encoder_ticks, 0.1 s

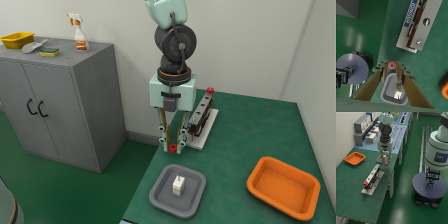R joints 56 41 123 1 17 -61, 388 -525 63, 0 0 -100, 8 -100 0, 30. Torso joints 148. Base. Camera -114 -667 543, 79 25 -56, 30 -95 0
2683,2511,3444,2054,2236,1357,30,148,0,0,2048

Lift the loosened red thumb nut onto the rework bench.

2684,2534,3450,2055,2207,1531,0,148,0,0,2048
